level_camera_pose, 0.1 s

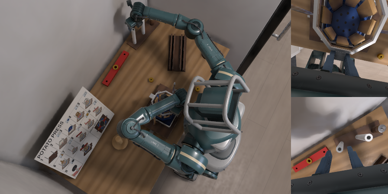R -110 1412 944, -19 97 18, 75 2 66, 42. L 130 1453 446, -2 100 -1, 51 2 86, 25. Base. Camera 1607, -3 94 34, 100 3 0
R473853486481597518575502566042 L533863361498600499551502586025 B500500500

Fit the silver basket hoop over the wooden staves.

L532865362499600501551500586001
